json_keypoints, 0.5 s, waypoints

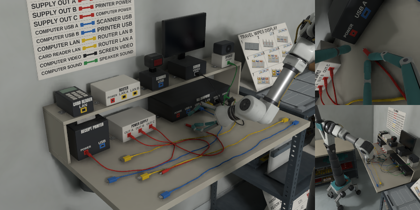R 500 -498 873, 80 -28 -52, -50 16 -85, 29, tips 0 -45 199, 7 4 200, -8 4 200. Base. Camera 107 860 1621, 35 -84 -42, -93 -38 -1
{"arm": {"points": [403.6, -464.3, 936.0, 512.1, -502.3, 894.0, 488.0, -494.4, 852.6], "thumb": [0.0, -44.6, 199.0], "index": [7.4, 4.2, 199.7], "middle": [-7.8, 4.5, 199.5]}, "base": [0.0, 0.0, 0.000]}

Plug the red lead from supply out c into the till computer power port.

{"arm": {"points": [399.0, -461.8, 927.6, 511.0, -500.6, 896.8, 490.6, -493.6, 852.8], "index": [9.3, 5.1, 199.6], "middle": [-9.8, 5.4, 199.6]}}
